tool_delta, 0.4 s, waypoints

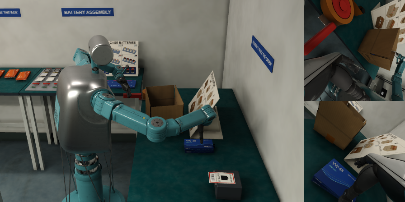R 254 980 1539, 0 100 0, 6 0 100, 96, tips 15 -12 123, 21 106 124, 4 106 126. L -190 924 2052, 5 -20 -98, -45 -88 16, 96, tips 15 12 123, 21 -106 124, 4 -107 125. Base. Camera 1066, -1 45 90, 100 1 0

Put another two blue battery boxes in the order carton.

R504502565500500500500t500500500i500500500m500500500 L500500500500500500500t501500500i500500500m500500500
